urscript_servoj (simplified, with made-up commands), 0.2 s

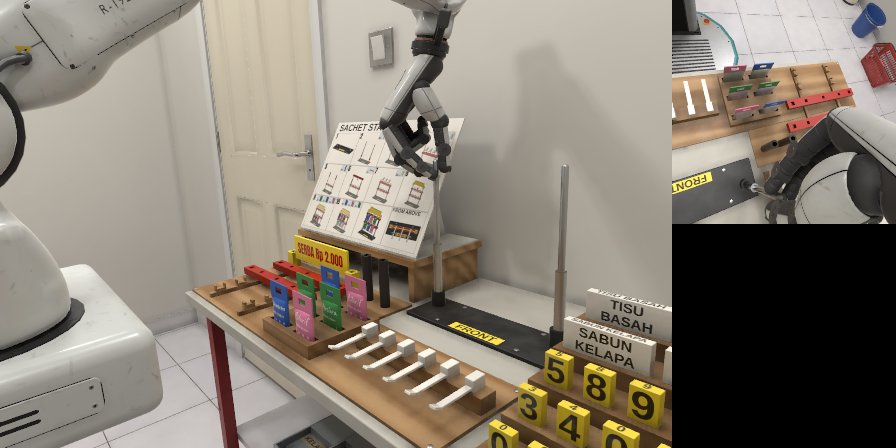R joints -7 52 45 -25 109 -159, 748 81 271, 27 -32 -91, -58 70 -42, 3, tips 21 52 177, 34 77 179, 9 77 179, -14 57 94, -30 55 85. Torso joints 565. Base. Camera 89 -515 376, 57 79 -22, 80 -60 -7
servoj([-0.1187, 0.9079, 0.7828, -0.4359, 1.9024, -2.7694])
rq_move(249)
set_thumb([0.021, 0.052, 0.177])
set_index([0.034, 0.077, 0.179])
set_middle([0.009, 0.077, 0.179])
set_ring([-0.014, 0.057, 0.094])
set_little([-0.030, 0.055, 0.085])
set_torso([0.565])
set_base([0.000, 0.000, 0.0000])

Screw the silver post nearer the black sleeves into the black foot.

servoj([-0.1187, 0.9076, 0.7838, -0.4356, 1.9017, -2.7689])
rq_move(255)
set_thumb([0.023, 0.065, 0.172])
set_index([0.032, 0.071, 0.176])
set_middle([0.008, 0.072, 0.175])
set_ring([-0.014, 0.057, 0.091])
set_little([-0.030, 0.056, 0.082])
set_base([0.000, 0.000, 0.0002])
